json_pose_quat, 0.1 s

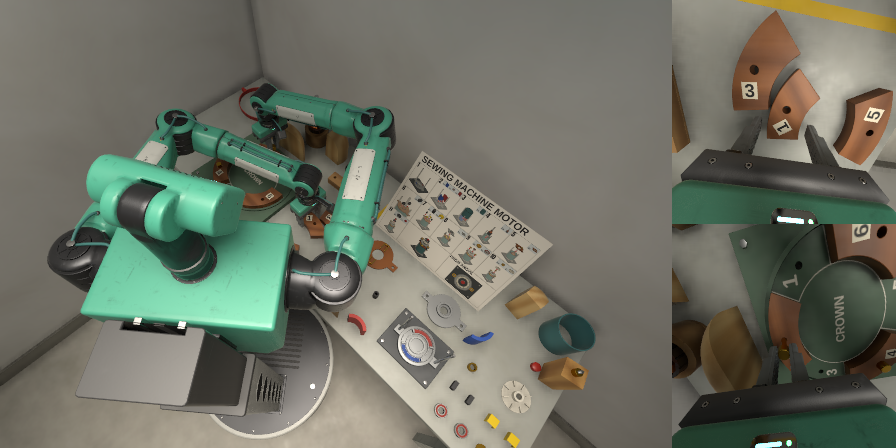R 638 1 93, 1 2 -100, -73 68 0, 16. L 398 -154 38, 0 0 -100, -76 65 0, 64. Base. Camera -146 -245 1015, 47 0 -88, 8 -100 4
{"right": {"position": [0.638, 0.001, 0.093], "rotation": [0.009, -0.401, 0.916, 0.005], "gripper": 0.016}, "left": {"position": [0.398, -0.154, 0.038], "rotation": [0.001, -0.417, 0.909, -0.002], "gripper": 0.064}, "base": [0.000, 0.000, 0.000]}

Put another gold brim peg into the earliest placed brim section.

{"right": {"position": [0.638, 0.002, 0.087], "gripper": 0.000}, "left": {"position": [0.399, -0.153, 0.032]}}
